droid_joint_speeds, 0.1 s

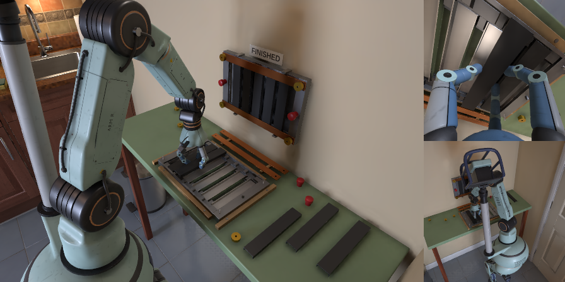R joints -19 12 124 -8 36 -65, 347 115 41, 1 -3 -100, 0 100 -3, 41, tips 0 -33 146, 23 15 145, -21 15 145. Torso joints 252. Base. Camera -67 -503 677, 50 63 -59, 78 -63 -2

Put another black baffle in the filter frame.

[0.01, 0.05, 0.01, -0.01, -0.06, 0.00, 0.82, 0.000, 0.000, 0.000, 0.000, 0.000, 0.000, 0.000, 0.000, 0.000, 0.000, 0.000, 0.000, 0.00]
